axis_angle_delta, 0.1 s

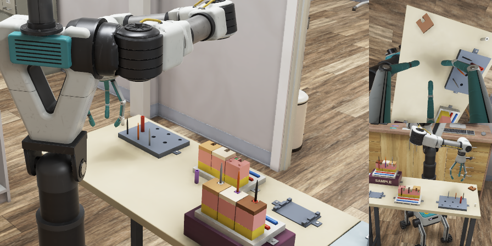R 432 14 127, -1 0 -100, 66 -75 0, 69, tips 0 -41 199, 35 20 199, -35 21 200. Base. Camera -1150 -524 902, 89 16 -42, 19 -98 3

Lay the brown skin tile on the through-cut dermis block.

position: 1.3 8.2 -2.0; rotation: 0.06 -0.12 0.99 3.5; gripper: 6.9; thumb: 0.0 0.0 0.0; index: 0.0 0.0 0.0; middle: 0.0 0.0 0.0
base: 0.0 0.0 0.0
